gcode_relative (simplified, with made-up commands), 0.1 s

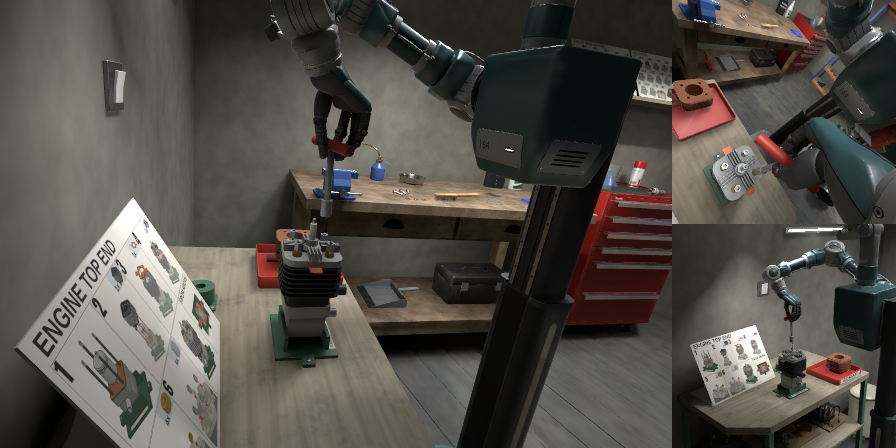R 421 5 1184, 6 -1 -100, -90 -43 -5, 3, tips 17 36 125, 21 52 125, 4 55 125, -13 48 121, -27 51 109. Base. Camera 574 645 1265, -26 -92 -30, -97 23 12

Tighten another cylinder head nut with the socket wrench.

G91 G1 X11.3 Y1.6 Z-8.9 A0.1 B-0.4 C0.2 S0.0
